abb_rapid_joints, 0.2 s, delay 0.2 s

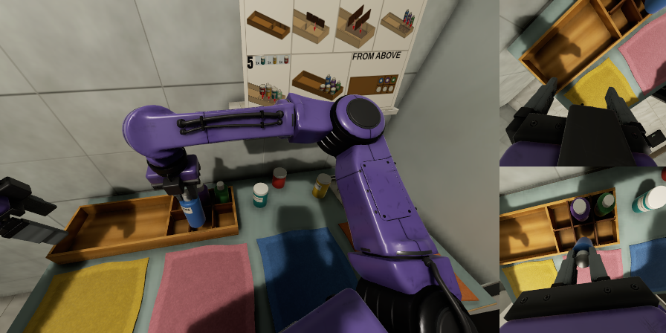R joints 122 20 83 99 -35 -111 -52, 452 -10 1008, 19 -6 -98, -27 -96 0, 25. L joints 152 57 41 103 -24 -94 -5, 492 275 1013, 11 -23 -97, -90 -43 0, 94. Torso joints 634. Base. Head -25 42. Camera 126 -35 1356, 67 -31 -67, -42 -91 0
T_ROB_R: MoveAbsJ [122.1,20.2,83.2,98.8,-35.3,-110.7,-51.7], vmax, fine, tool0;
T_ROB_R: g_MoveTo 25.3;
T_ROB_L: MoveAbsJ [152.0,57.0,40.9,102.5,-23.7,-94.2,-5.2], vmax, fine, tool0;
T_ROB_L: g_MoveTo 94.0;
Set_torso [633.6];
Set_base [0.0,0.0,0.0];
Set_head [-25.0,41.9];

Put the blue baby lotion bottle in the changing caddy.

T_ROB_R: MoveAbsJ [117.4,8.0,83.6,79.4,-38.3,-112.4,-58.0], vmax, fine, tool0;
T_ROB_R: g_MoveTo 19.3;
T_ROB_L: MoveAbsJ [152.0,57.1,40.9,102.7,-23.8,-94.0,-5.2], vmax, fine, tool0;
Set_torso [634.7];
Set_base [-0.1,0.0,0.0];
